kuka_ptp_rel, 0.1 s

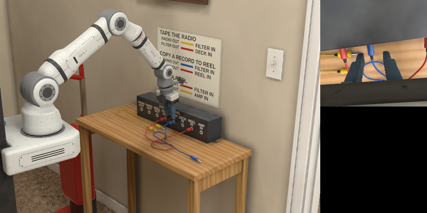R joints -6 54 85 -1 31 3, 717 66 91, 19 1 -98, 6 -100 0, 32. Torso joints 584. Camera -571 -1616 879, 56 76 -33, 81 -59 0

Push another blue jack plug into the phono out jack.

PTP_REL {A1 0.76, A2 -0.93, A3 1.59, A4 -1.02, A5 -0.95, A6 3.78}
